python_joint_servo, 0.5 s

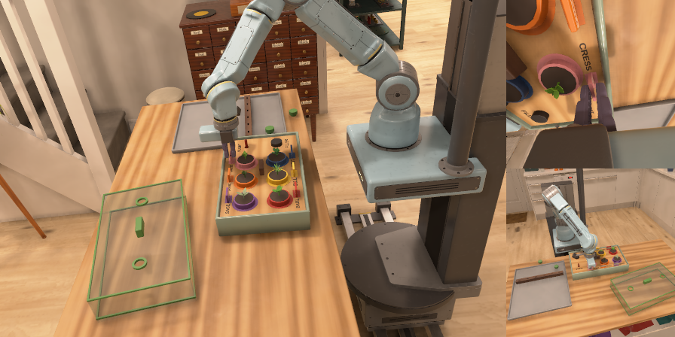R joints 14 40 38 104 -48 55 -61, 551 108 80, 0 -1 -100, 100 -4 0, 8. Torso joints 468. Base. Camera 433 1175 760, 5 -82 -57, -99 2 -11
arm.servo_j([0.241, 0.701, 0.666, 1.823, -0.837, 0.965, -1.071])
arm.gripper.move(0.008)
torso.move(0.468)
base.move(0.000, 0.000, 0.000)

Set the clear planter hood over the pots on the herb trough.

arm.servo_j([0.236, 0.676, 0.662, 1.753, -0.789, 1.032, -1.036])
arm.gripper.move(0.057)
